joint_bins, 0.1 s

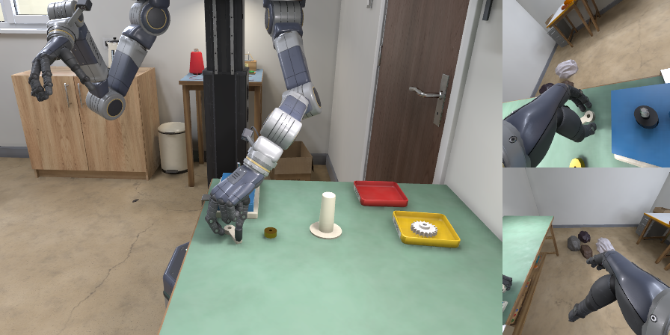R joints 49 37 -25 116 41 -96 36, 498 -276 279, 27 49 -83, 92 -39 7, 96, tips 15 -12 123, 21 106 124, 4 106 125, -13 107 122, -28 104 102. L joints 13 49 -32 45 54 -66 -56, 632 111 18, 0 0 -100, -53 85 0, 30, tips 15 -24 124, 24 -69 125, 6 -70 125, -10 -40 59, -21 -39 54. Torso joints 603. Base. Camera 1362 220 459, -92 -8 -38, -9 100 1

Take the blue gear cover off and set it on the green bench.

128 128 128 128 128 128 128 255 128 128 128 128 128 128 128 128 128 128 128 128 128 128 128 131 128 127 137 128 120 131 80 128 128 128 128 128 128 128 128 128 128 128 128 128 128 128 128 128 128 128
